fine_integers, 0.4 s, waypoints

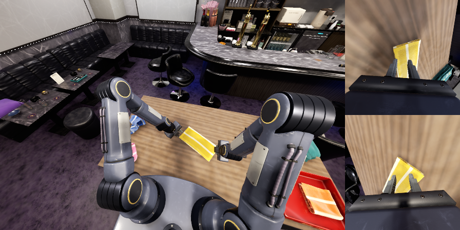R 415 -188 115, 44 3 -90, -90 -8 -44, 35. L 485 80 99, 34 -40 -85, 66 -54 52, 28. Base. Camera 48 19 823, 63 16 -76, 25 -97 0
41507,-18779,11515,-20523,18771,-4467,3480,48469,7957,9900,23598,10880,2001,2776,0,0,0

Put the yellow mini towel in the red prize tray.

43250,-20270,13064,-24133,16921,-3397,3780,48048,7990,10990,25171,10489,2746,3076,12,33,-1
